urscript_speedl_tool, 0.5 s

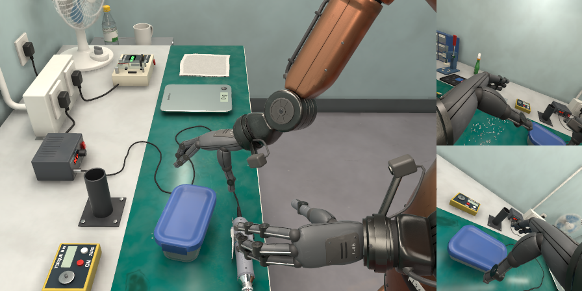R -26 516 598, -25 96 -7, -89 -20 42, 81, tips 13 -19 99, 17 96 101, 3 97 101, -11 98 98. L 69 392 373, -60 33 73, 80 12 59, 81, tips 13 10 103, 18 -89 104, 3 -89 105, -11 -90 102. Camera 681, 0 60 80, 100 0 0

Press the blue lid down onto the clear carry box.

speedl(in_tool([-0.022, -0.040, -0.045, -0.16, 0.03, -0.01]), a=5) # right
rq_move(0) # right
set_thumb([0.000, 0.002, 0.000]) # right
set_index([0.000, 0.000, 0.000]) # right
set_middle([0.000, 0.000, 0.000]) # right
set_ring([0.000, 0.000, 0.000]) # right
speedl(in_tool([0.000, 0.000, 0.000, 0.00, 0.00, 0.00]), a=5) # left
rq_move(0) # left
set_thumb([0.000, 0.000, 0.000]) # left
set_index([0.000, 0.000, 0.000]) # left
set_middle([0.000, 0.000, 0.000]) # left
set_ring([0.000, 0.000, 0.000]) # left
